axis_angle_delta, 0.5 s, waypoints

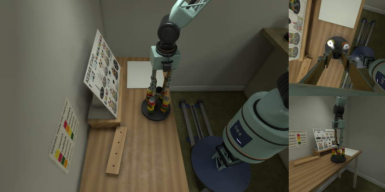R 546 -286 201, 0 0 -100, -99 11 0, 43. Base. Camera 821 286 874, -20 -61 -77, -96 26 5

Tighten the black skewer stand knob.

position: 0.0 0.0 0.0; rotation: 0.00 0.00 1.00 47.3
base: 0.0 0.0 0.0
